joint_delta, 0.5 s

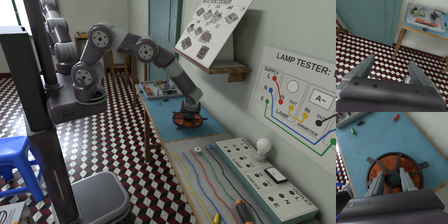R joints 34 28 63 48 53 51 55, 506 -320 76, 38 48 -79, 79 -61 1, 43. L joints 92 45 -2 123 67 53 16, 215 505 141, 74 -13 -66, -19 -98 -2, 94. Torso joints 734. Base. Camera -140 -994 603, 53 70 -49, 81 -58 5

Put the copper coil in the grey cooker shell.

R468441543540570430526490 L500501500499499500500500 B500500500
